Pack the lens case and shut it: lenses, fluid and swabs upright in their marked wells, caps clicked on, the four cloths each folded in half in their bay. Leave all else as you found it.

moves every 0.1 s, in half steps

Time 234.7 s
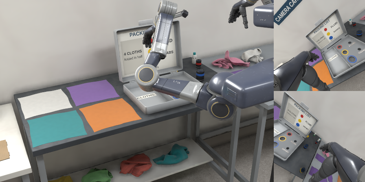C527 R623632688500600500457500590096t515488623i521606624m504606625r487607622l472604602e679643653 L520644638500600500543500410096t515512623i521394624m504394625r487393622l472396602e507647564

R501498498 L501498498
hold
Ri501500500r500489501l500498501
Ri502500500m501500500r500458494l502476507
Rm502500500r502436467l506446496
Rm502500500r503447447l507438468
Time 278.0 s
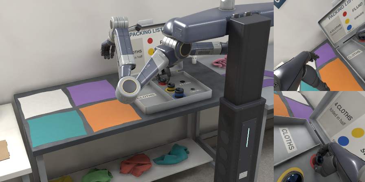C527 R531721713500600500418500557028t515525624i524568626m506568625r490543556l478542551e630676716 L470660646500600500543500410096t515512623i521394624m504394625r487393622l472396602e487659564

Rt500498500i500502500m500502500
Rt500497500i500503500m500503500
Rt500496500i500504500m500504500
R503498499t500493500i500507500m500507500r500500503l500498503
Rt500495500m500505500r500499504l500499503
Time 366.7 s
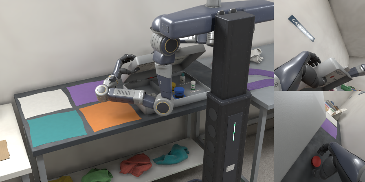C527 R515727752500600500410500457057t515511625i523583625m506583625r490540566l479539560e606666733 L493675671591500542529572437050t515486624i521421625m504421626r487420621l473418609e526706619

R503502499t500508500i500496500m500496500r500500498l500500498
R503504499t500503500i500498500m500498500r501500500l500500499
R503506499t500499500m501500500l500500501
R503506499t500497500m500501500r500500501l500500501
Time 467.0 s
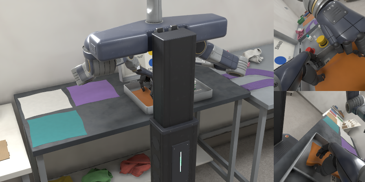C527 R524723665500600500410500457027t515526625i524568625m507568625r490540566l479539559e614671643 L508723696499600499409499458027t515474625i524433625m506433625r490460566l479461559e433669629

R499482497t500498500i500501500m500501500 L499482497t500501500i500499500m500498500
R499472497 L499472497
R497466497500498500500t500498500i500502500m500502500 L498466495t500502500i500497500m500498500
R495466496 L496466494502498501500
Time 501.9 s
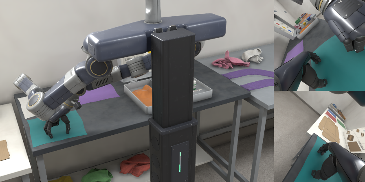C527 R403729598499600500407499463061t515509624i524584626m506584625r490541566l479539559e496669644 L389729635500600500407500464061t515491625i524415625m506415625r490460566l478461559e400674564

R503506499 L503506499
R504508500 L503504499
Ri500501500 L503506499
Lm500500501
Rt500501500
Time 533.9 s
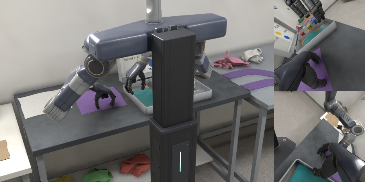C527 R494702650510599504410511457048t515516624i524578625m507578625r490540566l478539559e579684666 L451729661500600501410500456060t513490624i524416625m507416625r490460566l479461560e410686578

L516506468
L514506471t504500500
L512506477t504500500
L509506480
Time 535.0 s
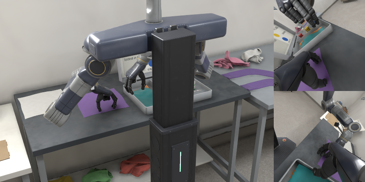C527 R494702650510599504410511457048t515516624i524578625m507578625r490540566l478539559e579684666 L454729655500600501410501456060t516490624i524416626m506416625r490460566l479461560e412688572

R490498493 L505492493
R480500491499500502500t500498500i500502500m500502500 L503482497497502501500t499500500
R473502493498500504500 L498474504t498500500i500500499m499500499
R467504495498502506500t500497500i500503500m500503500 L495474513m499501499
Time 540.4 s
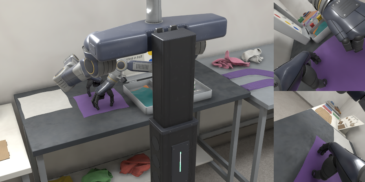C527 R450729661499600500407500464059t514510624i524584625m506584625r490540566l478539559e550686668 L436729698501600500407501464059t515491624i523416625m506416625r490460566l479461560e415669616

Rm500495500 Lt500495500i500505500m500505500
Rt500505500i500495500m501495500 Lt500495500i500505500m500505500
Rt500506500i499495500m501495500 L500506496i500505500m500505500
Ri499495500m500495500 Li500505500m499500500
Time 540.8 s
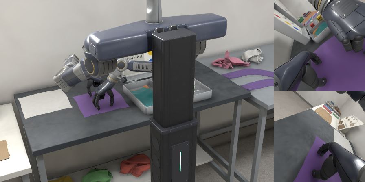C527 R450729661499600500407499464054t515510624i524581626m507577625r490540566l478539559e550686668 L437729698501600500407501465051t515486624i523423625m507418625r490460566l479461560e415669616

Rt500501500m500495500 Lt500496500i500505500
Ri500495500m500495500 Lt500496500i500504500
Rm500496500 L499504497t500496500i500505500
R502504501i500495500m500496500 L499506497t500495500
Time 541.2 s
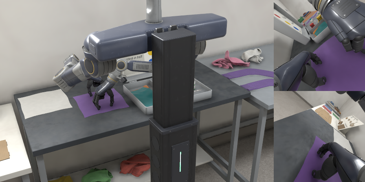C527 R450729661499600500407499464052t514509624i524580626m506572625r490540566l478539559e550686668 L436729698501600500407500464047t515484624i523425626m506417625r490460566l479461560e415669616

Rm500496500 Lm501500500
R503506499i500494499m500496500 Lt500495500i500501500
Rm500496500
Rm500496500 Lt500495500
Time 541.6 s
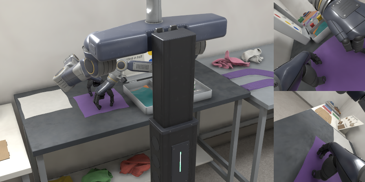C527 R450729661499600500407499464046t514510624i524575625m506567625r490540566l478539559e550686668 L436729698501600500407500464046t515482625i524425626m507417625r490460566l479461560e415669616

Ri500496500m500496500 Lt500495500
Rm500495500
Ri500496500 Lt500494499
Ri500496500m499500500 L502504496
Ri500496500 L502504496500500500500
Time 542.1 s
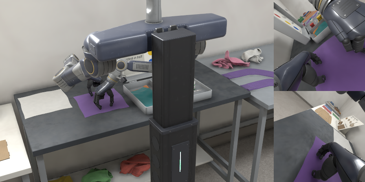C527 R450729661499600500407499463044t514509624i524570625m506565625r490540566l478539559e550686668 L436729698500600499407500464042t515478624i524425626m507417625r490460566l479461560e415669616

R504508500i500496501m500501500 Lt500497500
Ri500496500 L501506498t500498500
R502506501i500495500
Ri500494500 Lt500497500
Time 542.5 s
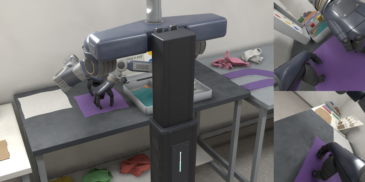C527 R450729661499600500407499464042t514510624i524567626m506566625r490540566l478539559e550686668 L436729698501600500407501464040t515476624i524425626m507417625r490460566l479461560e415669616

L502504496
R504508500t501510500i499496499m500496499r500500499 Lt500497500
Rt501518498i498493497m500492497r500500497l501500498 Lt500496500
Rt502523496i498489496m499489496 L501506498
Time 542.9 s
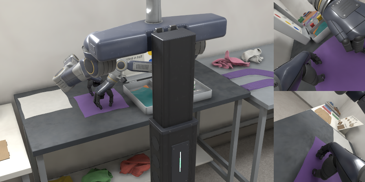C527 R450729661499600500407499464035t514514624i524564625m506562624r490540565l478539559e551686668 L436729698501600500407500464039t514475625i524425626m507417625r490460566l479461560e415669616

Rr500500497l501501497
Rt502519497i499494499m500495499r500500497l501500497 Lt500495499
Rt501512498i500496500m500496500r500500497l501500498
R500500500500500500500i500496500m500496500r500500497l500500498 L501500498
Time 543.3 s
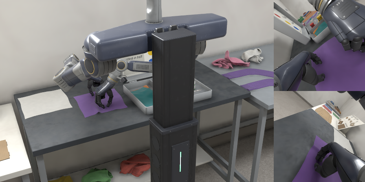C527 R451730661500600500407500464008t516531622i522553623m506554622r490540561l479539555e551686668 L436729698500600499407500464036t515473624i524425626m507417625r490460566l479461560e416669616

Rt501509498i500495499m500495499r500500497l500500498 Lt500497500
R501500498t500507499i499495499m500495499l500500498
Rt500505499i499494499m500495499r500501497l500501498 Lt500498500
Rt500505499i499494499m500496500l500501498 Lt500498500
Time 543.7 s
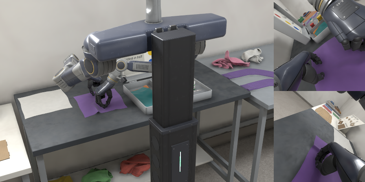C527 R450730661500600500407500464000t516539621i522550623m506548621r490540558l479540553e551686668 L436729698501600499407500464033t515469624i524425626m507417625r490460566l479461560e415669616

Rt500506499i499493499m500496500 L501500498t500498500
Rm500495500r499501499l500501499
Rt499497504i501500502m500501504r500499509l500498508 Lt500498500
Rt499499503i501499501m500500503 Lt500497500
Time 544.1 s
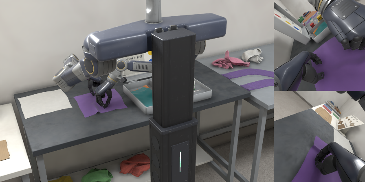C527 R450729661499600500407499464000t516538622i523548624m506546623r490541558l478540553e551686668 L436729698501600499407500464032t515468624i524425626m507417625r490460566l479461560e415669616

R503500499t499501502i501499500 L501498498
R503498499t499504500 L501496498t500497500
R501494498t499505500 L503492499t500497500
R501490498 L503490499503498499500t500497500
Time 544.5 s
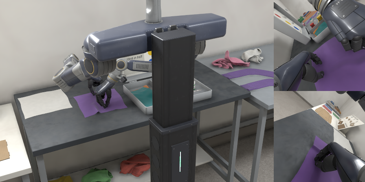C527 R450729661500600500407500464000t516539625i524549625m506547626r490540566l478539560e550686668 L436729698500600499407500464028t515465624i524426626m507417625r490460566l479461560e415669616

R501488498t499506500 L502490496t500497500
R503490499t499507499 L502492496t500497500
R503492497t499507499 L503492499t500497500
R501494498501500498500t499502499i499501500m500503499 L503494499t500497500
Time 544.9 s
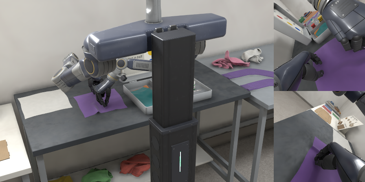C527 R451727661500600500407500464000t516541626i525549625m506548626r490540566l478539560e551686668 L436727698501600500407501463025t515461624i524427626m507417625r490460566l479461560e414669615

Rm500502499 Lt500497500
Lt500497500
Rt500510496i498495498m499496497r500500497l501500497 Lt500498499i500504499m500503500
Rt500507498i499497499m500498499 Lt501491497i499508499m499506500r500500498l500500498
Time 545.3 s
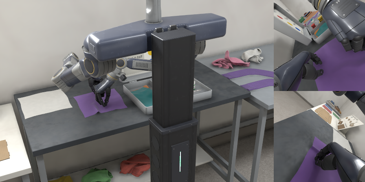C527 R450727661501600500407501464000t516542625i524551626m506550625r490540565l479539559e550685669 L436727698501600500407501463021t515458624i524427626m507418625r490460566l479461560e414669615

Rt500505498r500500497 Lt500499500i500505500m500505500r500500501l500501500
Rr500500498l500500498 Lt499509501m500512500r500500501
Rt500501499i500500499m500501499r500500499l500501500 Lt499526501i501495500m500505500
Rt500495500i500506500m500507500r500500502l500500501 Li500495500
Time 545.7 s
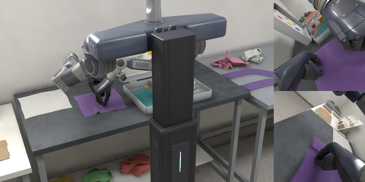C527 R450727661500600500407501464000t516542624i524551625m506550625r490540562l479539556e550685669 L436727698501600500407501463019t515464624i524432625m507428625r490460566l478461560e414669615

Rt499490500i501512501m500511500l500500503 Lt500515500
Rt499490500i500510500m500510500l500500502
Ri500506500m500506500r500500502l500500502
hold
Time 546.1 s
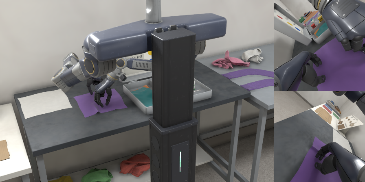C527 R450727661500600500407501464014t515533624i524562625m506561625r490540565l479539559e550685669 L436727698501600500407501463037t515479624i524428625m506427625r490460566l478462560e414669615

Rr500501501
R501498498t500497500i500502500m500503500 Lt500502500i500498500m500498500
R499498497t500496500i500503500m500504500 L501498498
Lt500503500i500497500m500497500
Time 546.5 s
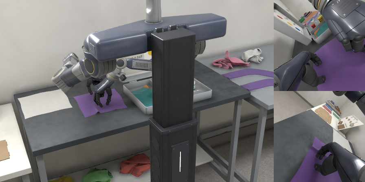C527 R450726661500600500407501464020t515529624i524564625m506565625r491540566l479539560e550685669 L436727698501600500407501463040t515480624i524426625m506425625r490460566l478462560e414669615

R499498497499500502500t500494500i500506500m500506500 L500498496t500503500i500497500m500497500
R497498497t500497500i500503500m500503500 Lt500503500i500497500
Rt500492500i500508500m500507500 Lt500504500i500497500m500497500
R500500496t500497500i500503500m500502500 L501498498i500497500
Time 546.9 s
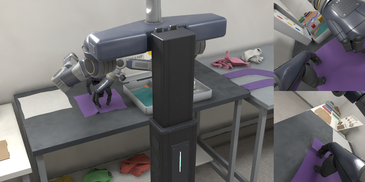C527 R449726661500600500407500464032t515524624i524570626m507570625r491540566l479539560e549685669 L436727697501600500407501463047t515484624i524422625m506422625r490460566l478462560e414669615

R498500495t501491500i500509500m500508500 Lt500504500i500496500m500496500
R498498495t501497500i500502500m500503500 L501496498
R499498497t500492500i500508500m500508500 Lt501504500i500497500m500496500
R499498497t500498500i500502500m500502500 Li500498500
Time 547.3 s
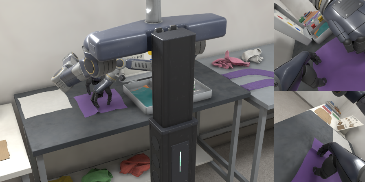C527 R449726660500600500407500464045t515517624i524577626m507577625r491540566l479539560e549685669 L435726697501600500407501463055t515488624i524419625m506418625r490460566l478462560e414669615

Rt500494500i500506500m500506500 Li500498500
Lt500501500
R501500498
hold
hold
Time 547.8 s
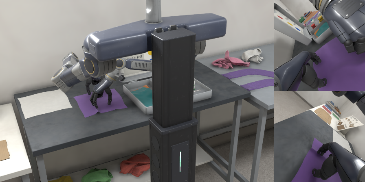C527 R448726660500600500407500464054t515513624i524581626m507581625r491540566l479539560e548685669 L435726697501600500407501463057t515489624i524417625m506417625r490460566l478462560e414669615

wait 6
R501500498 L502500496
R501502498 L502502496
R501504498 L501504498
R503504497 L501504498
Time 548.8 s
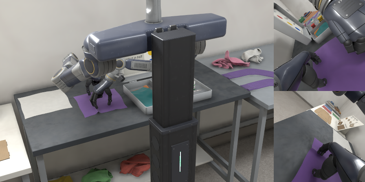C527 R448727660500600500407500464054t515513624i524581626m507581625r491540566l479539560e548685669 L435727697501600500407501463057t515489624i524417625m506417625r490460566l478462560e414669615

R503504497 L501504498
R501504498 L501504498
hold
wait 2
R503500499 L503500497
